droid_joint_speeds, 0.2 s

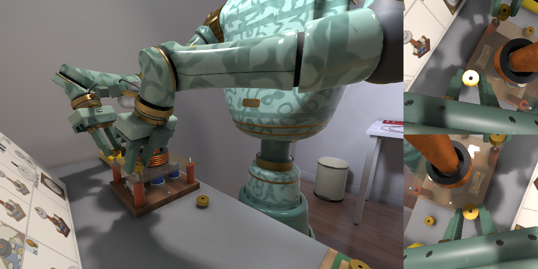R joints 48 22 -36 63 110 -125 -61, 489 -191 895, -27 37 -89, 81 59 0, 29. L joints 55 15 -73 84 76 -74 13, 475 -40 896, 16 -43 -89, -94 -34 -1, 29. Torso joints 406. Base. Camera 589 339 1046, -59 -77 -23, -79 61 -2

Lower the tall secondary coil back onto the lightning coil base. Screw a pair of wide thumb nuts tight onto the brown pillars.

[-0.01, 0.00, 0.00, -0.01, -0.01, 0.01, -0.02, 0.80, -0.01, -0.01, 0.00, -0.04, -0.01, 0.02, -0.03, 0.80, 0.000, 0.000, 0.000, 0.00]
